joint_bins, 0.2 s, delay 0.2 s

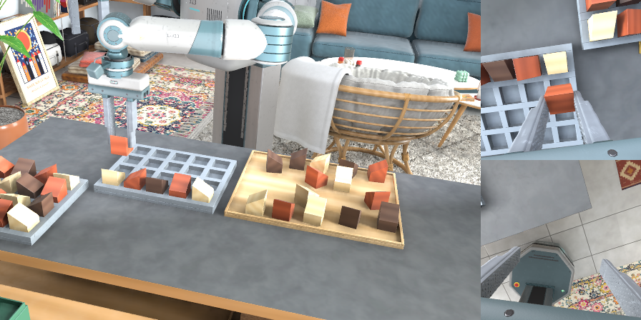R joints 108 29 -80 109 -69 102 -96, 514 -93 257, 0 0 -100, 0 -100 0, 128. L joints 96 38 -93 85 94 -91 74, 686 258 102, 0 0 -100, 46 -89 0, 39. Torso joints 620. Base. Camera 1329 1114 620, -70 -54 -47, -64 77 7

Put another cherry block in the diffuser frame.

128 128 128 128 128 128 128 255 124 129 127 130 125 132 127 53 128 128 128 128
